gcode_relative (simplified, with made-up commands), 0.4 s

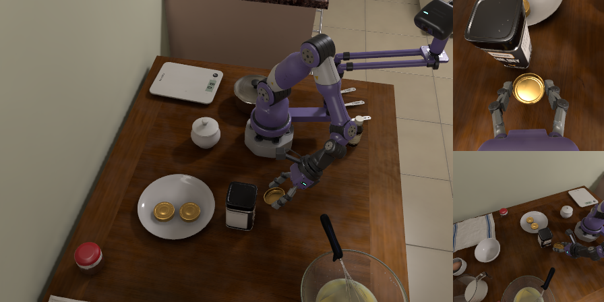R 246 -6 56, 10 -64 -76, -99 -1 -13, 57. Camera 927 -146 1037, -65 1 -76, 2 100 0

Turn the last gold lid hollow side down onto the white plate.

G91 G1 X43.6 Y0.6 Z8.0 A15.3 B-3.3 C-6.3 S53.5
